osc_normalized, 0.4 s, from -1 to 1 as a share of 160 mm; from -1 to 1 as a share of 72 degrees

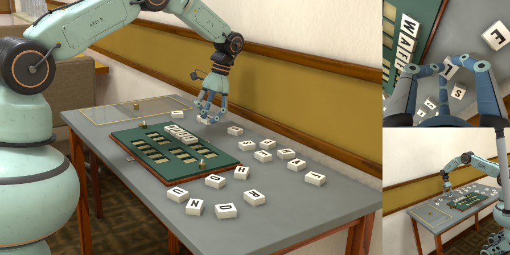R 550 -27 49, -27 10 -96, 92 -26 -29, 26, tips 0 -12 140, 25 5 144, -26 5 145. Base. Camera -435 -941 498, 66 67 -34, 71 -71 0

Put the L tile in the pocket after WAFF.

[-0.325, -0.217, 0.045, 0.023, -0.027, 0.447, 0.84, 0.000, 0.000, 0.000, 0.000, 0.000, 0.000, 0.000, 0.000, 0.000, 0.000, 0.000, 0.000]
